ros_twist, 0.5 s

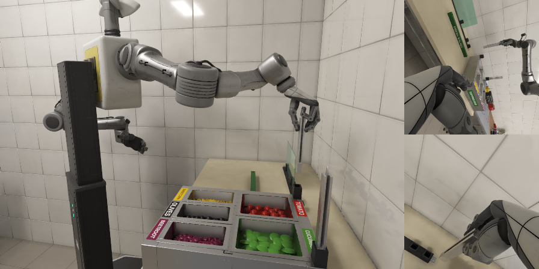R 478 -655 327, 0 1 -100, 67 -75 0, 10, tips 16 36 134, 25 62 136, 6 63 135, -11 47 60. L 100 -17 214, -55 -80 24, -68 59 43, 104, tips 9 10 133, 25 -112 135, 6 -113 135, -11 -113 131. Base. Camera -319 -1154 490, 58 79 -21, 81 -59 -1

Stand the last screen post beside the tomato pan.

right_twist: {linear: {x: -0.134, y: -0.079, z: 0.011}, angular: {x: 0.00, y: 0.00, z: 0.00}}
right_gripper: {position: 0.000}
right_thumb: {thumb_x: -0.002, thumb_y: -0.002, thumb_z: 0.000}
right_index: {index_x: 0.000, index_y: 0.000, index_z: 0.000}
right_middle: {middle_x: 0.000, middle_y: 0.000, middle_z: 0.000}
right_ring: {ring_x: 0.000, ring_y: 0.000, ring_z: 0.000}
left_twist: {linear: {x: -0.001, y: 0.000, z: 0.000}, angular: {x: 0.00, y: 0.00, z: 0.00}}
left_gripper: {position: 0.104}
left_thumb: {thumb_x: 0.000, thumb_y: 0.000, thumb_z: 0.000}
left_index: {index_x: 0.000, index_y: 0.000, index_z: 0.000}
left_middle: {middle_x: 0.000, middle_y: 0.000, middle_z: 0.000}
left_ring: {ring_x: 0.000, ring_y: 0.000, ring_z: 0.000}
cmd_vel: {linear: {x: 0.000, y: 0.000}, angular: {z: 0.000}}
